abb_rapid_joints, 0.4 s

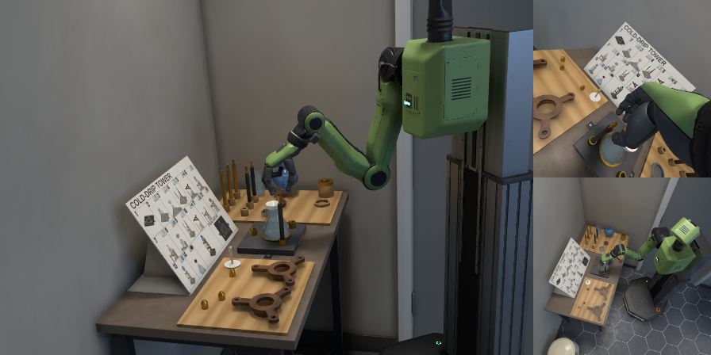R joints 8 8 134 -106 13, 450 -198 194, 0 1 -100, 98 -20 0, 30, tips 15 26 124, 26 74 128, 6 68 125, -10 40 66. Torso joints 701. Base. Camera 895 1343 780, -24 -92 -32, -96 28 -8
MoveAbsJ [8.0,7.7,134.0,-105.9,13.3], vmax, fine, tool0;
g_MoveTo 30.0;
Set_thumb [15.0,25.8,124.4];
Set_index [25.6,74.0,127.5];
Set_middle [6.4,67.6,125.4];
Set_ring [-9.9,40.2,66.2];
Set_torso [701.4];
Set_base [0.0,0.0,0.0];

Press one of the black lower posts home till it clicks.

MoveAbsJ [6.0,6.9,130.2,-99.8,12.0], vmax, fine, tool0;
g_MoveTo 26.6;
Set_thumb [14.9,25.9,124.4];
Set_index [23.6,67.9,125.6];
Set_middle [5.7,68.3,125.3];
Set_ring [-9.9,40.1,66.4];
